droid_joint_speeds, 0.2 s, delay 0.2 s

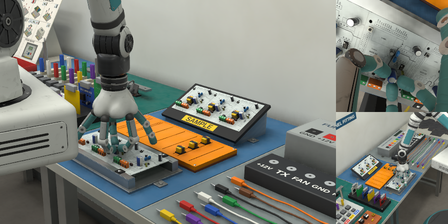R joints -39 38 121 0 21 147, 395 269 25, 0 0 -100, -31 -95 0, 16, tips 0 -16 133, 93 -30 143, 10 12 133, -9 13 133, -101 -33 139. Torso joints 736. Base. Camera -56 -691 488, 50 80 -33, 85 -52 1

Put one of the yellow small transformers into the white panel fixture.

[0.01, -0.04, 0.01, 0.00, 0.03, -0.01, 0.87, 0.000, 0.000, 0.000, 0.038, -0.012, -0.028, 0.000, 0.000, 0.000, 0.000, 0.000, 0.000, -0.017, -0.004, -0.015, 0.000, 0.000, 0.000, 0.00]
